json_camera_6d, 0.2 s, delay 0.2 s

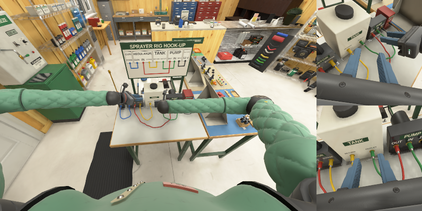R 20 -38 876, -7 -23 97, 100 -7 6, 34. L -139 -59 779, 64 -8 76, 66 56 -50, 34. Base. Head -1 48. Camera 835, 0 -66 -75
{"right": {"position": [0.020, -0.038, 0.876], "rotation": [-0.053, -0.971, -0.234, 0.996, -0.068, 0.060], "gripper": 0.034}, "left": {"position": [-0.139, -0.059, 0.779], "rotation": [0.387, -0.827, -0.409, 0.664, 0.557, -0.498], "gripper": 0.034}, "base": [0.000, 0.000, 0.000], "head": [-0.023, 0.837]}

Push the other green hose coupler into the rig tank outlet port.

{"done": true}
